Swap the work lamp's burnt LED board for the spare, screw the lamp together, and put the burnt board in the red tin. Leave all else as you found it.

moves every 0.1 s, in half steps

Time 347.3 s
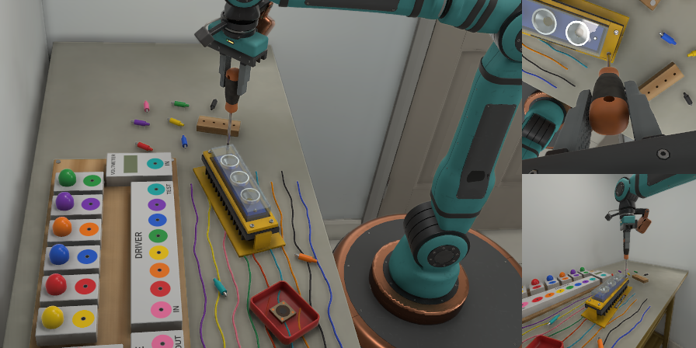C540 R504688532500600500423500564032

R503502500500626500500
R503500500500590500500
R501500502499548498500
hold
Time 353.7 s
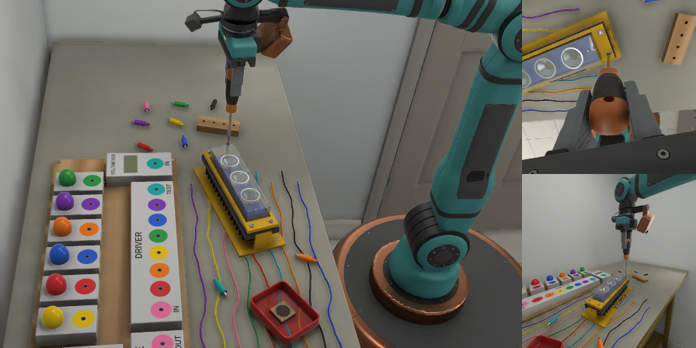C540 R504688532500600500469500595032

R502486499500424500500
R503488500500392500500
R503494500498368501500
R503496500501360502500
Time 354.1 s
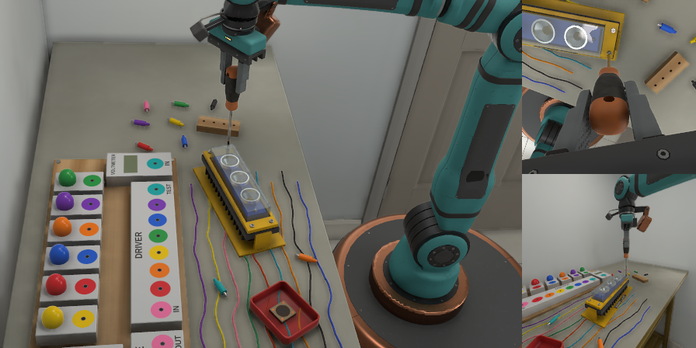C540 R504686532500600500420500559032

R503498500501358502500
R503498500501358502500
R503498500500358500500
R503498500500358500500
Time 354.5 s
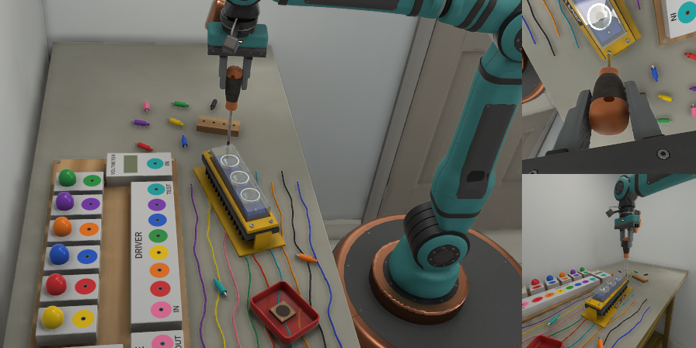C540 R504686532500600500402500481032

R503498500500358500500
R503498500500358500500
R503498500500358500500
R503498500498358501500
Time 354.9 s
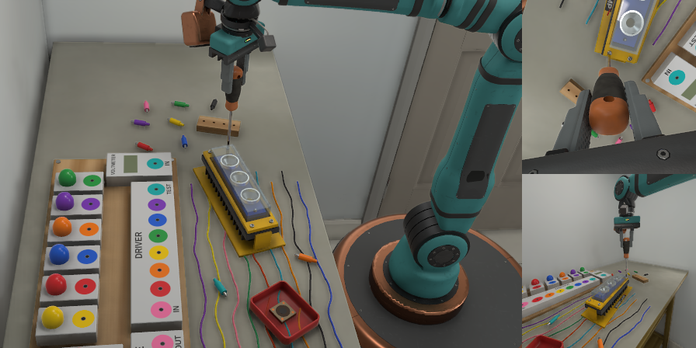C540 R504687532500600501448501415032

R503498500498356501500
R503496500500356500500
R503496500500356500500
R503498500500358500500
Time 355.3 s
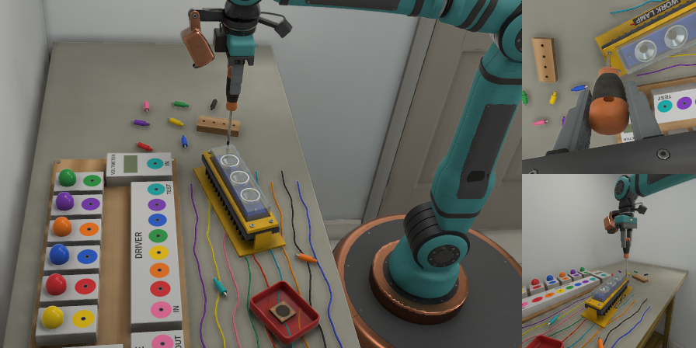C540 R504686532500600500529500404032

R501498502499358498500
R501498502500358500500
R500498500500358500500
R503498500500358500500
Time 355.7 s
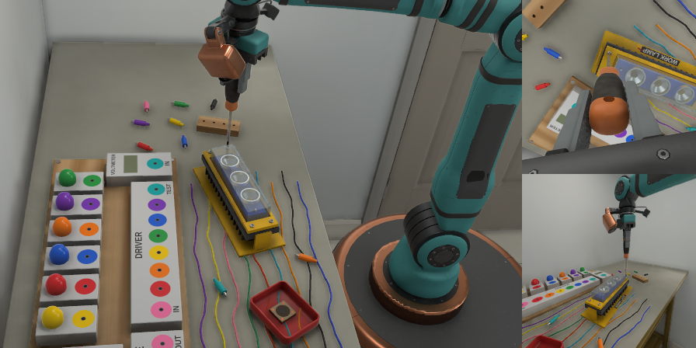C540 R504687532500600500590500457032

R503498500500358500500
R503498500500364500500
R501504502500396500500
R500508500
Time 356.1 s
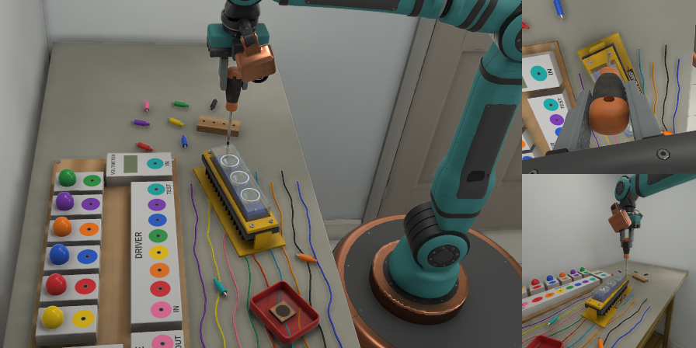C540 R504687532500600500597500522032

R502508499502516499500
R502504499502576499500
R503500500500618500500
R503500500500632500500
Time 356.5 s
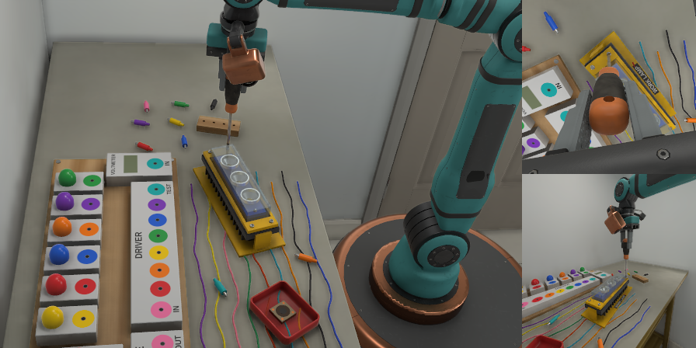C540 R504688532500600500599500487032

R503502500500636500500
R503502500500638500500
R503502500500638500500
R503500500500638500500
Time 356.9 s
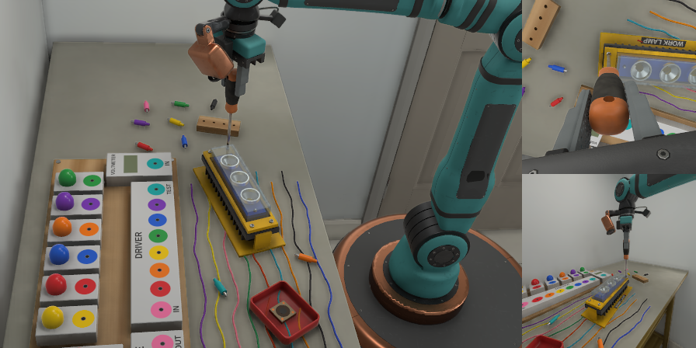C540 R504688532500600500560500420032

R502502499500638500500
R502502499502638499500
R503502500500638500500
R501500502500638500500
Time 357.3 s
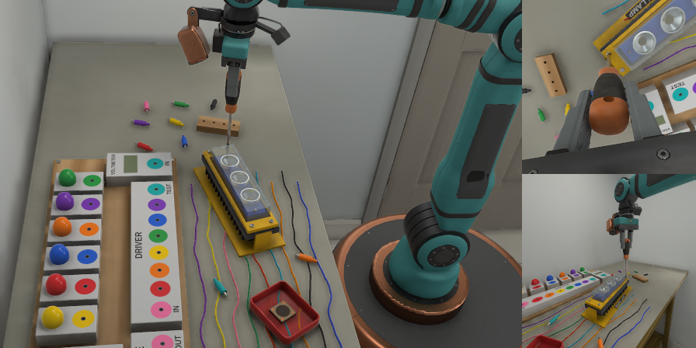C540 R504688532500600500485500401032

R503502500500638500500
R502502499502638499500
R502502499502638499500
R503500500502636499500
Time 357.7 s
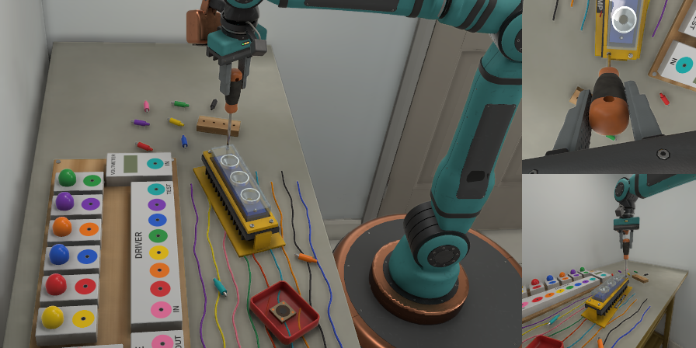C540 R504688532500600500418500442032

R501502502500636500500
R501502502500638500500
R503502500500638500500
R503500500502638499500
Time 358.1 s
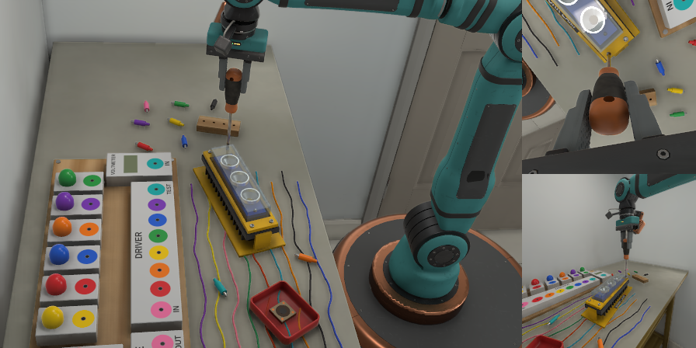C540 R504688532500600500402500518032

R503502500502638499500
R501502502502638499500
R501502502500638500500
R501500502500630500500
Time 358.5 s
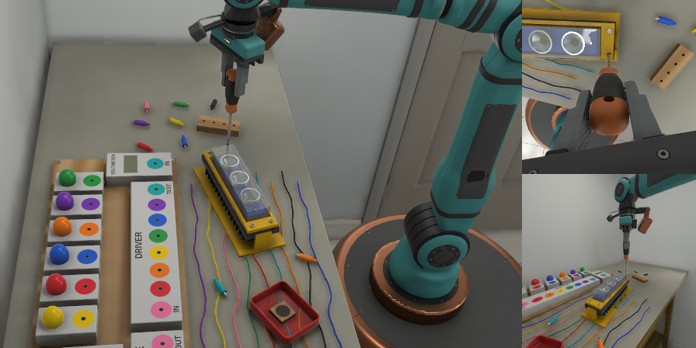C540 R504688532500600500444500583032

R503500500500594500500
hold
hold
hold
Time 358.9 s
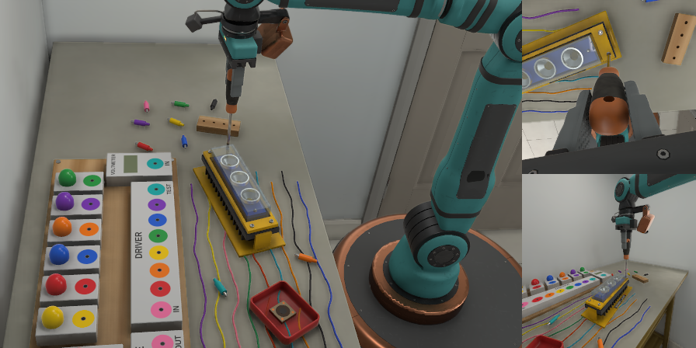C540 R504688532500600500472500596032

hold
R501494502500486500500
R500486500500466500500
R500486500500426500500
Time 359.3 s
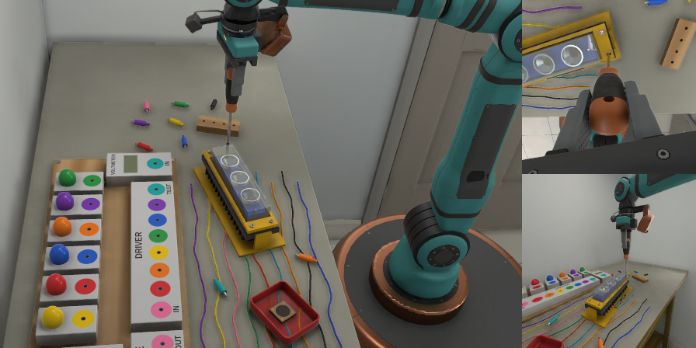C540 R504687532500600500461500592032

R502488499500392500500
R503494500500368500500
R503496500500360500500
R503498500501358502500
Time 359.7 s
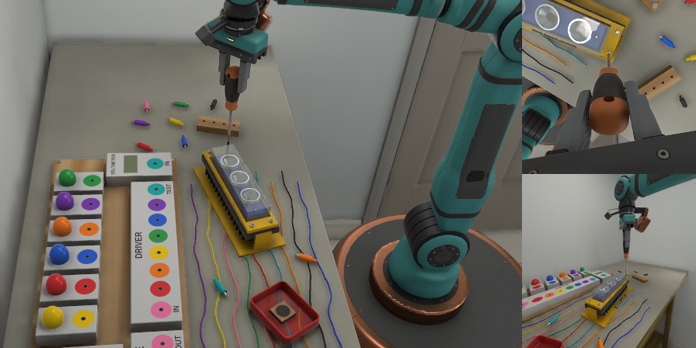C540 R504686532500600500409500542032

R503498500501358502500
R503498500501358502500
R503498500500358500500
R503498500500358500500
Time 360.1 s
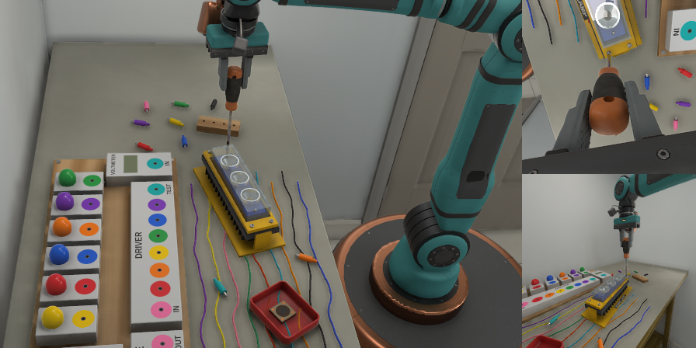C540 R504687532500600500408500461032

R503498500500358500500
R503498500500358500500
R503498500500358500500
R503498500500358500500
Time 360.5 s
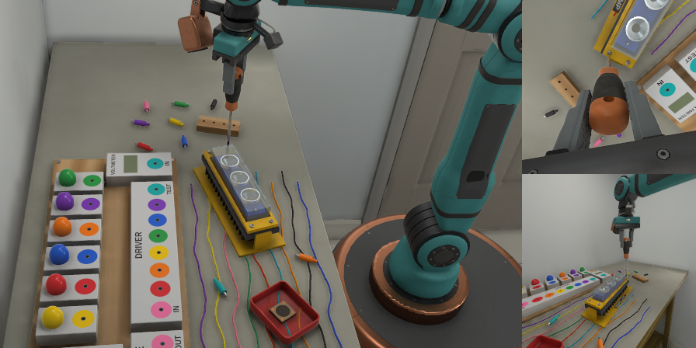C540 R504687532500600501467501406032

R503498500498358501500
R503498500498358501500
R501498502500356500500
R501498502500356500500
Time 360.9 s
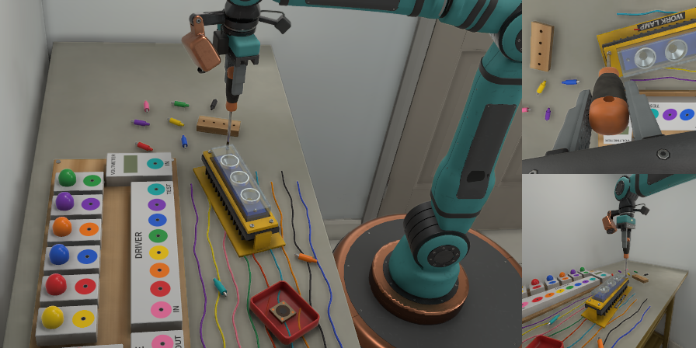C540 R504687532499600500548500412032

R501498502500356500500
R503496500499358498500
R503496500500358500500
R502498499500358500500
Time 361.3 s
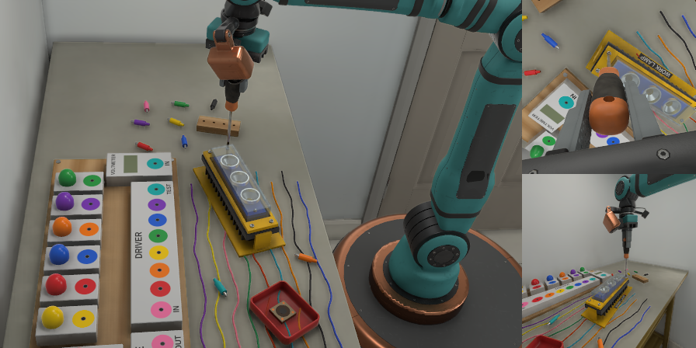C540 R504687532500600500594500466032

R500500500500364500500
R501504502502398499500
R501508502
R503508500502516499500
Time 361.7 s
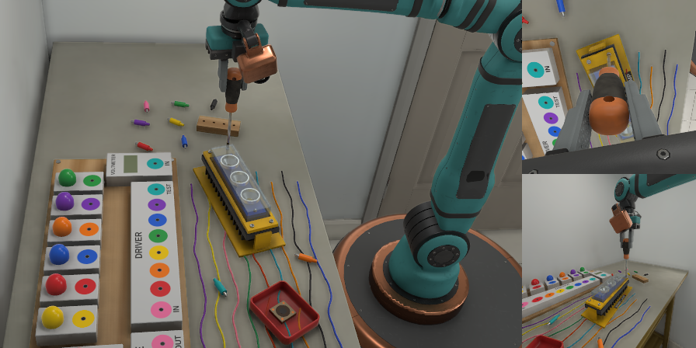C540 R504688532500600500595500530032

R503504500500576500500
R503500500500616500500
R503500500500632500500
R503500500500636500500
